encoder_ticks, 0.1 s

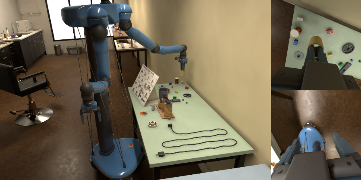R joints 80 -6 117 0 -111 -25, 135 -520 189, 0 0 -100, -82 -58 0, 94. L joints 43 43 46 0 -89 -4, 513 625 197, 0 1 -100, 64 -77 0, 12. Torso joints 833. Base. Camera 855 -1463 886, -36 84 -40, 93 37 -5
2954,1982,3378,2047,783,1765,94,2541,2543,2574,2046,1032,2007,12,833,0,0,2048

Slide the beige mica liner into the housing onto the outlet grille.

2955,1982,3378,2047,782,1765,94,2540,2541,2579,2046,1029,2008,14,833,0,0,2048
